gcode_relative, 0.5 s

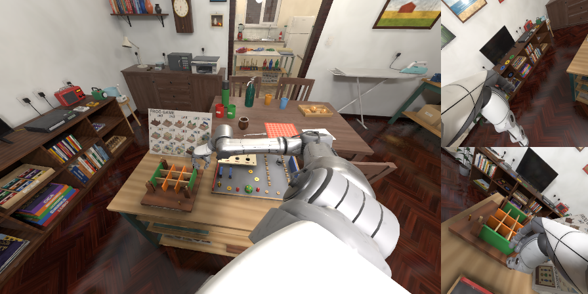R 547 -316 133, 1 0 -100, 77 63 1, 20, tips 16 33 134, 25 69 136, 7 69 136, -11 43 71. L 352 419 492, -1 0 -100, -97 -26 1, 104, tips 9 10 133, 25 -112 135, 6 -113 135, -11 -113 131. Base. Head -42 42. Camera 115 -56 719, 55 -50 -67, -67 -74 0

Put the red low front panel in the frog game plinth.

T1 G91 G1 X-40.1 Y-44.6 Z-51.9 A-0.2 B0.1 C-0.5 S20.1
T2 G91 G1 X-0.1 Y-0.3 Z0.1
